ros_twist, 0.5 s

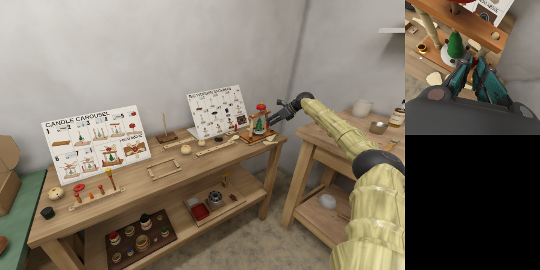R 789 -970 929, 67 15 -73, 25 -97 3, 12. Base. Head -31 28. Camera 129 -97 1416, 76 -43 -49, -51 -86 -3

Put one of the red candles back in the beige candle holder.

twist: {linear: {x: -0.027, y: 0.009, z: 0.017}, angular: {x: -0.01, y: 0.00, z: 0.02}}
gripper: {position: 0.000}
cmd_vel: {linear: {x: 0.000, y: 0.000}, angular: {z: 0.000}}
head: {pan: 0.00, tilt: 0.00}
